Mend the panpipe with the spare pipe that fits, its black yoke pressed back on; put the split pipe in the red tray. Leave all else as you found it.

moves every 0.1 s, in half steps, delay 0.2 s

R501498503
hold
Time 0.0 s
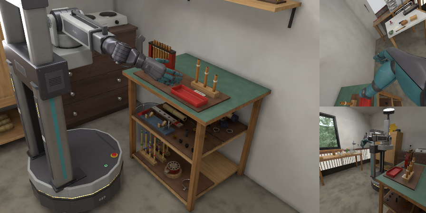C531 R522629542577531556551523417093t515490622i521603619m504605623r487605619l472601598e452610557

Ri501500500r500493502l500498501
Ri502500500m501500500r500464501l501481507
Rm502500500r501442485l504457503
Rm502500500r503441464l509441481
Ri501500500r504464462l509453467
Rr503485473
hold
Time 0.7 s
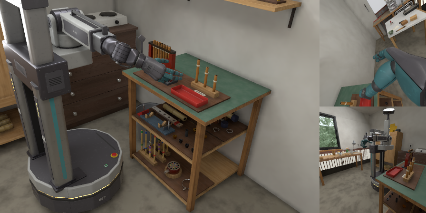C531 R522628542577531556551523417093t515490622i523603619m506605623r490539597l477546594e452610557

Rr500499495
Rr500500498l501499498 B499499500
Rl501500498 B496495500
Rr500500499 B491490500
R501502498 B487485500
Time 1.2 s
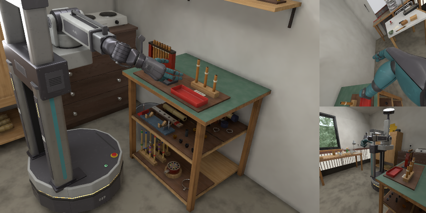C531 R522628542577531556551523417093t515490622i524603619m506605623r491531579l481532572e452610556

B483480500
B479475500
B475472500
B471468500
B469465500
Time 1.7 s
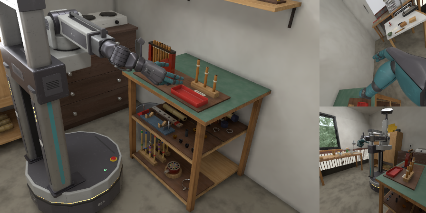C531 R522629529577531556551523417093t515490622i524603619m506605623r491532578l482533571e452610541

B466462500
B464459500
B463457500
B462457500
B462457500
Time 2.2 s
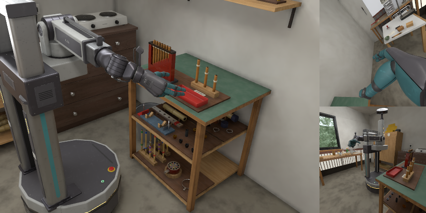C531 R522629502577531556551523417093t515490622i524603619m506605623r491532578l481533571e452610513

R501498503 B463457500
B463457500
B464459500
B466462500
B468464501
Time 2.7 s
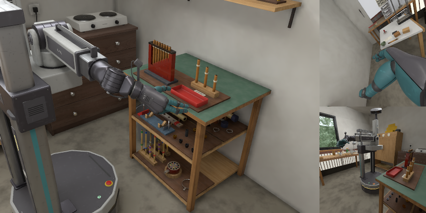C531 R522629472577531556551523417093t515490622i524603619m506605623r491532578l481533571e452610484

B471467501
B475471500
B478475500
B482479500
B486484500
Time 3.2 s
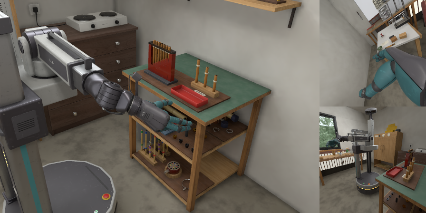C531 R523629449577531556551523417093t515490622i524603619m506605623r491532578l481533571e452610462

B491489500
B495495500
hold
hold
hold
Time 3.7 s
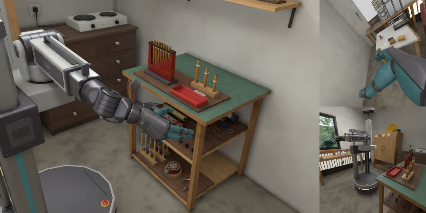C531 R523629441577531556551523417093t515490622i524603619m506605623r491532578l481533571e452610455

hold
hold
hold
R508498524496494502500t500502500i500499501m500498500
R518498548491488503500t500506500i500496502m500494500
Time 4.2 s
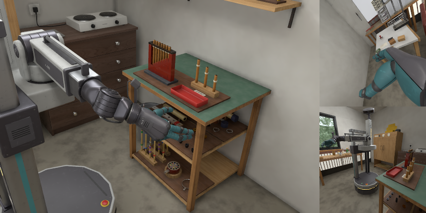C531 R522629441577531556551523417093t515490622i524603619m506605623r491532578l481533571e452610455

R527496575488482504500t500509500i500492502m500491500
R531496595485478504500t500510500i500491503m500490500
R531496605483476503500t500510500i500491502m500490500
R532496607483474503500t500511500i500493502m500490500
R529496608482474505500t500511500i500492501m500489500
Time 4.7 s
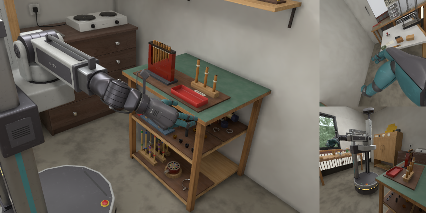C531 R529628461565540564564516425076t515502622i524593622m506593623r491532578l481533571e458607467

R528496610482474505500t500508500i500493500m500495500
R526496609483474503500t500505500m500495500
R526498609484474502500t500498500i500496500
R524498612484474502500t500498500
R523498614482474502500t500501500
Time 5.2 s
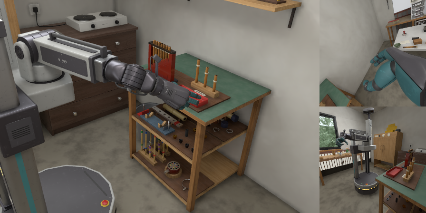C531 R535628490548553570579508439055t515513622i524583623m506582623r491532578l481533571e467604484

R522498613483474501500i500497500m500498500r500500499l501500500
R520498611483476501500t500509499i500494500m500494499r500499496l501499498
R519498613483476501500t500501500i499500500m500499500r500500499l501500500
R517498612484476499500i500502500m500502500r500500501
R514500613484476499500
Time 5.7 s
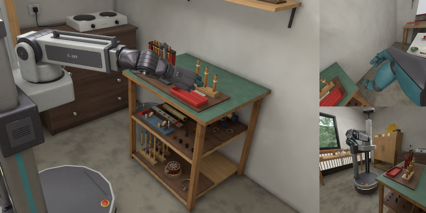C531 R540628519532565569591500458046t515517622i524578623m506578623r492531576l482532569e474600503

R512500613484476499500l500500501
R509500614482478498500
R504500613483478496500
R500500615483478496500
R499500614484480495500
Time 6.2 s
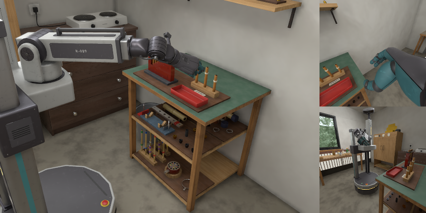C531 R542629549519576563597493478052t515514622i524581623m506581623r492531578l482532571e480598524

R496500615484480495500
R490500616484480495500
R487500614484482492500
R484502612484482492500
R479502611485482490500
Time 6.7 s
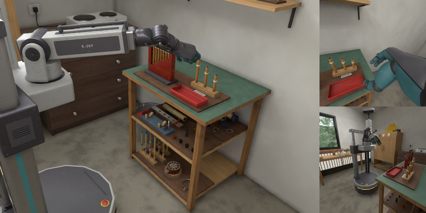C531 R539629579513584553599486498052t515514622i524581623m506581623r492531578l482532571e481596547

R477502612485482490500
R474504612485482490500
R473504609486482488500
R469504609486482488500
R467504608486482488500
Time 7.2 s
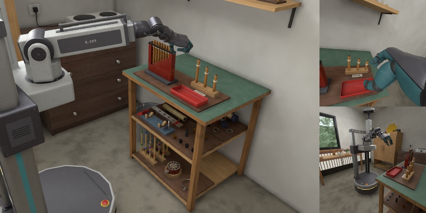C531 R532630608514590542596478516052t515514622i524581623m506581623r492531578l482532571e477596570

R467504608487482487500
R464504608487482487500
R463504607488482485500
R461504606488484485500
R459504605488484485500
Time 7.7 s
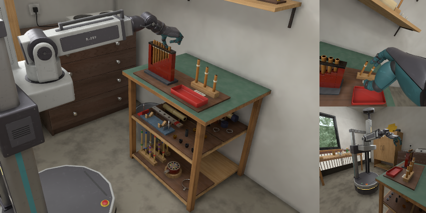C531 R523631636519593533589469535052t515514622i524581623m506581623r492531578l482532571e470597593

R458506604488482485500
R457506601489482483500
R458506597489482483500
R464504577492486487500
R472502556495490489500
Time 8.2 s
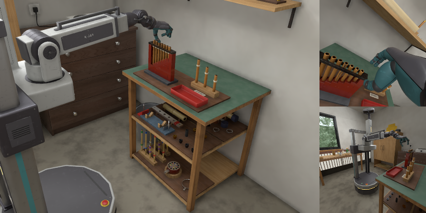C531 R511632663529592526577462552052t515514622i524581623m506581623r492531578l482532571e461599615

R487502527
R497502508
R502500501
hold
R503500499
hold
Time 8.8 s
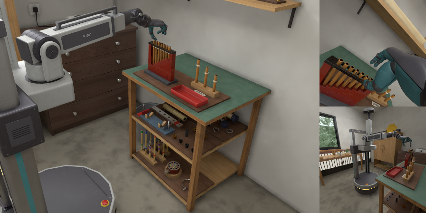C531 R507632671532591525572459556052t515514622i524581623m506581623r492531578l482532571e458600621

R504500498
R507500497
hold
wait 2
R504508508494498506500
R507514514490498512500
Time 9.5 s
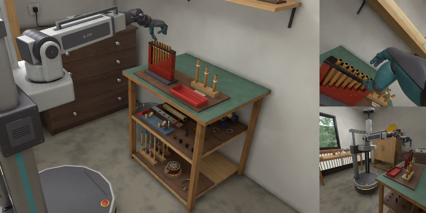C531 R508632671532591525573459556052t515514622i524581623m506581623r492531578l482532571e458600620

R511520524485498519500
R513526530479498524500
R516528534477498528500
R516530534480496527500
R512530529482496524500
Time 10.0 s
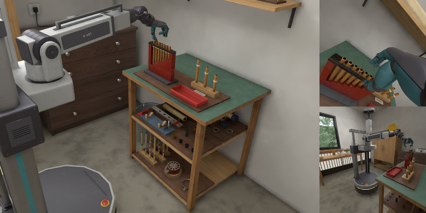C531 R510637676517598513576479561052t515514622i524581623m506581623r492531578l482532571e468597632

R510532521485498519500
R506538513491500511500
R504546505497500505500
R502544501
R503538499
